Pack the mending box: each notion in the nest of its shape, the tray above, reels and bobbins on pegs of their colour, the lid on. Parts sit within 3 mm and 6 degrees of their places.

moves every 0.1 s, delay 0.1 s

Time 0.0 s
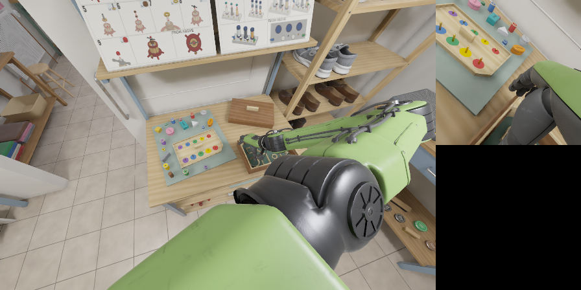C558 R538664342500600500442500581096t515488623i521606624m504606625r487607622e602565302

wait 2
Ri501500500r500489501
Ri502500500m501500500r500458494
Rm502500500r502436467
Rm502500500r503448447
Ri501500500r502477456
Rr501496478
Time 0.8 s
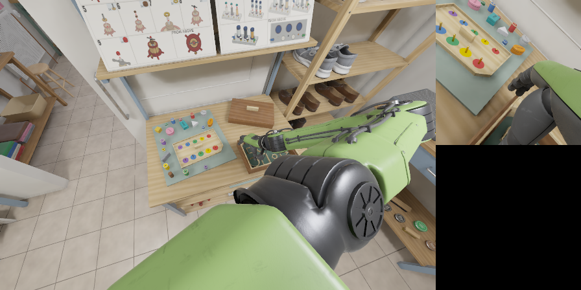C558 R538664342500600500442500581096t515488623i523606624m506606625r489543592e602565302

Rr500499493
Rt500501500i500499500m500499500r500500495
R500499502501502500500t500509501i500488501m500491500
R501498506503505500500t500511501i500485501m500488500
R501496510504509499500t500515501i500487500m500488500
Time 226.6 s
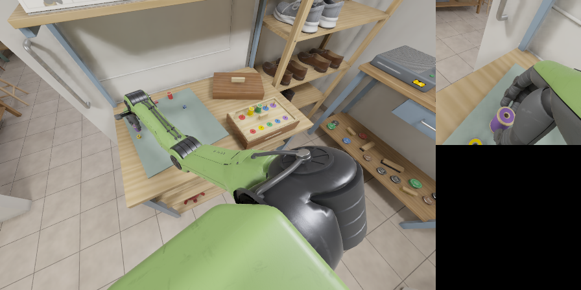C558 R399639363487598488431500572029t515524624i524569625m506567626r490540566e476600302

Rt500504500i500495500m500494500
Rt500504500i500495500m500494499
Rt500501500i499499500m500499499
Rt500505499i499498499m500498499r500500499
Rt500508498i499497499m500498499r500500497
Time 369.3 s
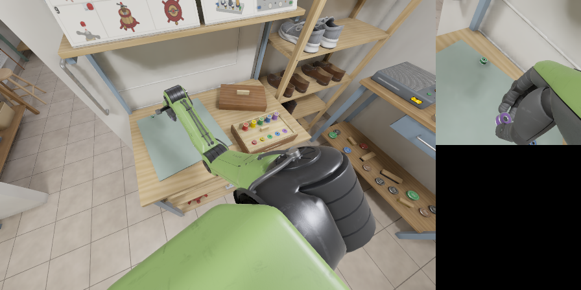C558 R442641379500600500443500582013t515530625i524559625m506557625r490542557e499615305

B500500473
B500500463
R502499500 B500500454
B500500444
R501500500 B500500436
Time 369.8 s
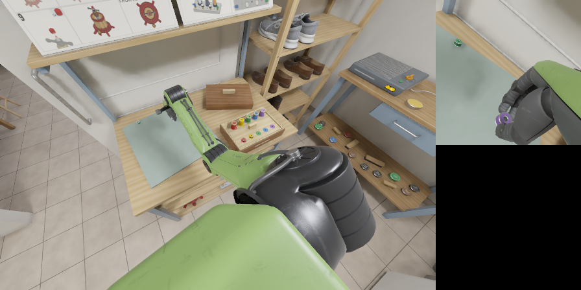C558 R442641379500600500443500582013t515530625i524559625m506557625r490542557e497615305

B500500430
B500500425
R501500500500500500500 B500500420
Rm500498500r499501500 B500500417
B500500417
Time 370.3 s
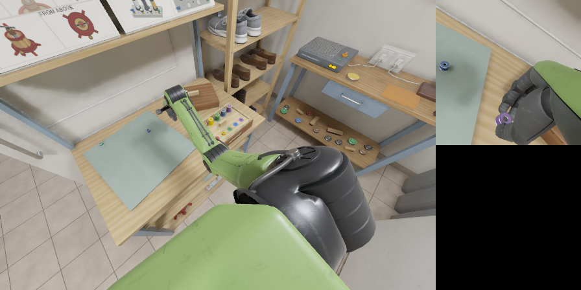C558 R442641379500600500443500582013t515530625i524559625m506557625r490542557e497615305

B500500417
B500500419
B500500422
B500500428
B500500434
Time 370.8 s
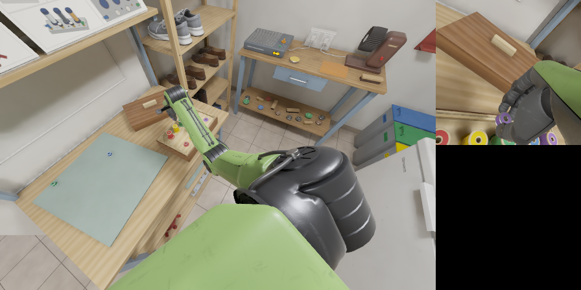C558 R442641379500600500443500582013t515531625i524559625m506558626r489543557e497615305

B500500441
R499500500 B500500448
B500500458
B500500469
R499500500 B500500480
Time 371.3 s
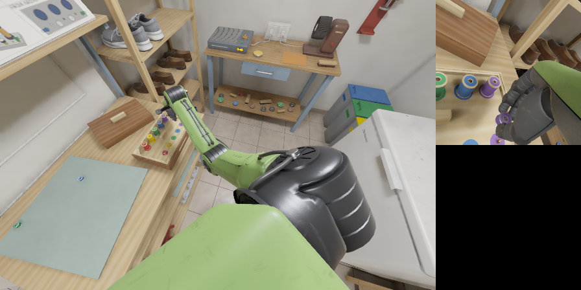C558 R442641379500600500443500582013t515531625i524559625m506558626r489543557e498615305

Rt500509498m500497498 B500500491
R499500499
hold
hold
hold
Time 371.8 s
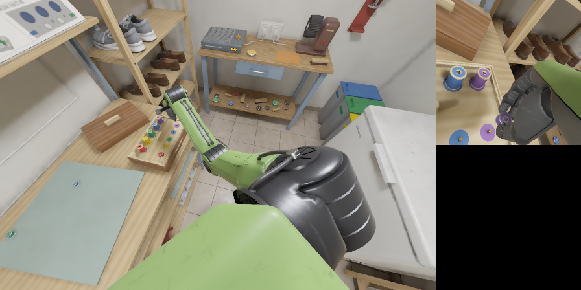C558 R442641379500600500443500582013t515531625i524559625m506558625r489543557e499615305

R502509500501498499500
R503518501502497498500
R502522501501497498500
R500519501
R500514500
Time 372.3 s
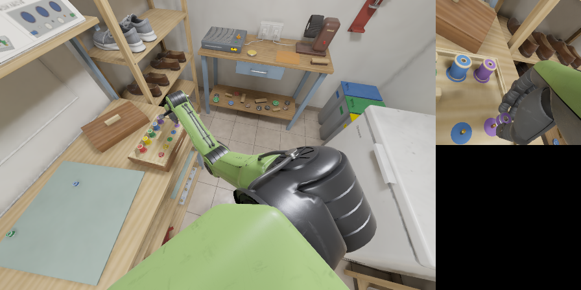C558 R443648379503600501440500580013t515531625i524559625m506558625r489543557e500617304

R500510499
R500507500
R500506500
R500506500
R500506500
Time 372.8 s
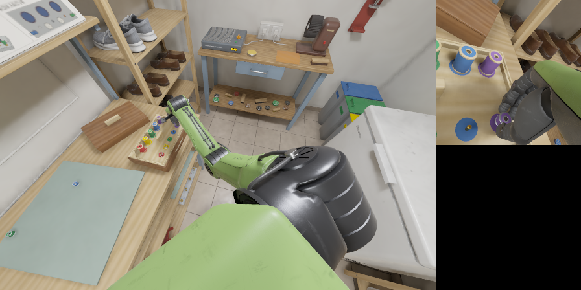C558 R442652379502600501440500580013t515531625i524559625m506558625r489543557e500617303

R501505500
R501504500
R500503500
hold
hold
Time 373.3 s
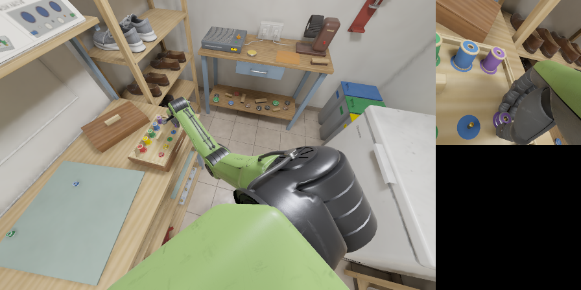C558 R443655379502600502440500580013t515531625i524559625m506558625r489543557e501618303

Rt501504499i500497499m500498499
Rt501500500i500500501m500499500
Rt500498500i500502500m500502500
Rt500497500i500503500m500503500
Rt500497500i500504500m500504500
Rt500493500i500508500m500510500r500499502
Rt500493500i500509500m500508500r500499505
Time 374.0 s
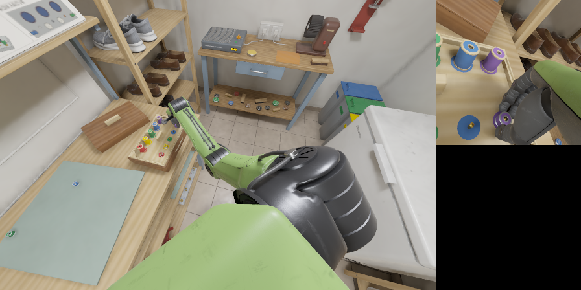C558 R443655379502600502440500580018t515528625i524562626m506561625r489543557e501618302

Rt500494500i500509500r500499505
Rt500496499r501499505
Rt500498499r501499504
R500497500t500501500i500502500
R500491500t500504501
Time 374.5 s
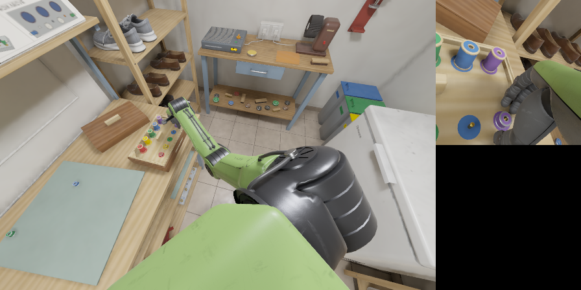C558 R443655379502600501440500580034t515521624i524571625m506569625r490541565e501618302

R500483500i500499500r500500501
R500476500t500503500i500497500
R500472500
R500472500i500498500
R500478500
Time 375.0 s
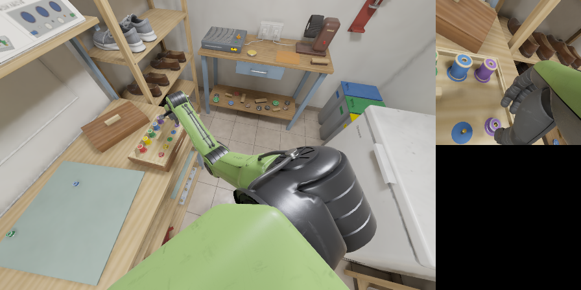C558 R443646379502600502440500580029t515525625i524570625m506569625r490540566e500616304

R500489500
hold
hold
hold
B500500503
B500500509
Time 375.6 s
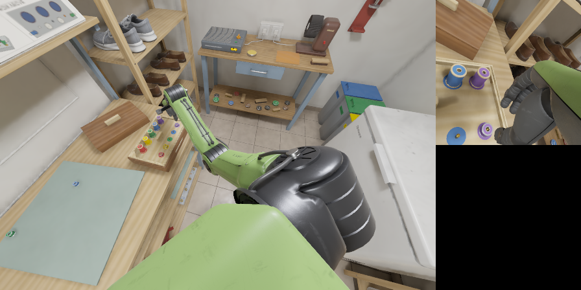C558 R443640379502600501440500580029t515525624i524569625m506569625r490540566e499615305

B500500518
B500500526
R499500500 B500500533
R499500500 B500500539
R499500500 B500500545
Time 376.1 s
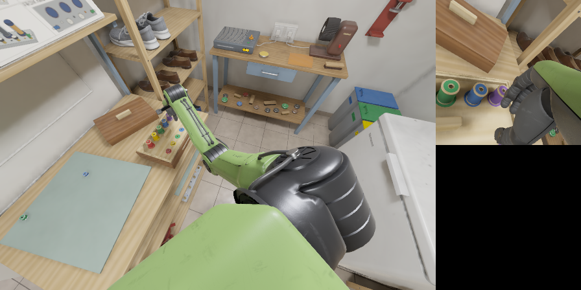C558 R442640379502600501440500580029t515525624i524569625m506569625r490540566e500615305

B500500552
B500500558
R499500499 B500500563
B500500568
B500500573
